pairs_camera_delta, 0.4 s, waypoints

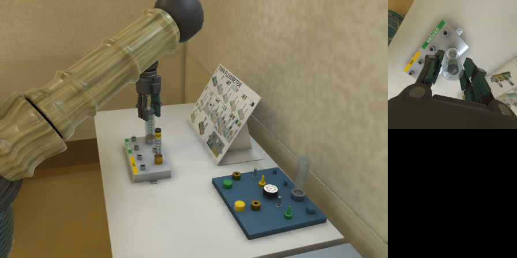R -170 -62 1393, -3 89 45, 71 -30 64, 46. Base. Camera 743, 3 -89 -45

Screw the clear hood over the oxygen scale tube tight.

position x=+1 y=-1 z=+1 rotation rx=+1.4 ry=-44.6 rz=-22.6
